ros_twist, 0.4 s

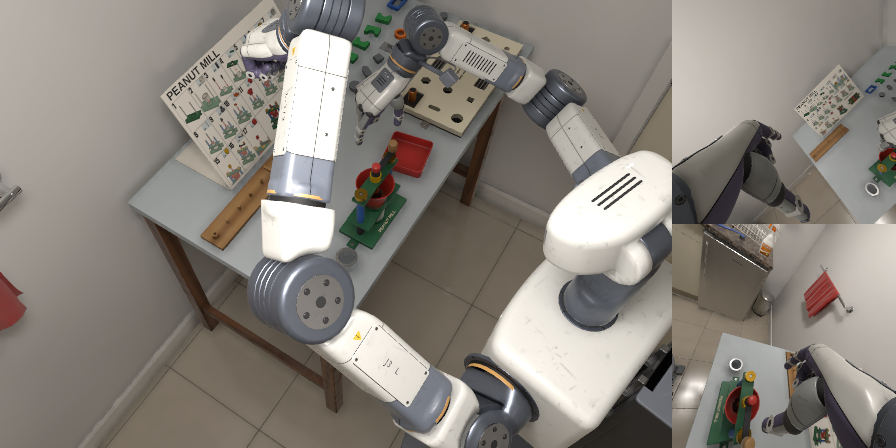R 564 -143 327, 0 0 -100, 24 97 0, 53, tips 15 0 125, 15 93 125, 6 43 74, -10 40 66, -21 39 60. L 555 82 631, 0 0 -100, -100 0 0, 72, tips 15 12 123, 15 -106 124, 6 -43 74, -10 -40 66, -21 -39 60. Base. Camera 48 480 1268, 38 -36 -85, -72 -70 -2

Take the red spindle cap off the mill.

right_twist: {linear: {x: -0.001, y: 0.001, z: -0.046}, angular: {x: 0.00, y: 0.00, z: 0.00}}
right_gripper: {position: 0.027}
right_thumb: {thumb_x: 0.000, thumb_y: 0.036, thumb_z: 0.001}
right_index: {index_x: 0.000, index_y: -0.039, index_z: 0.000}
right_middle: {middle_x: 0.000, middle_y: 0.000, middle_z: 0.000}
right_ring: {ring_x: 0.000, ring_y: 0.000, ring_z: 0.000}
right_little: {little_x: 0.000, little_y: 0.000, little_z: 0.000}
left_twist: {linear: {x: 0.003, y: -0.032, z: -0.020}, angular: {x: -0.13, y: 0.03, z: -0.03}}
left_gripper: {position: 0.049}
left_thumb: {thumb_x: 0.000, thumb_y: -0.040, thumb_z: 0.004}
left_index: {index_x: 0.000, index_y: 0.041, index_z: 0.003}
left_middle: {middle_x: 0.000, middle_y: 0.000, middle_z: 0.000}
left_ring: {ring_x: 0.000, ring_y: 0.000, ring_z: 0.000}
left_little: {little_x: 0.000, little_y: 0.000, little_z: 0.000}
cmd_vel: {linear: {x: 0.000, y: 0.000}, angular: {z: 0.000}}
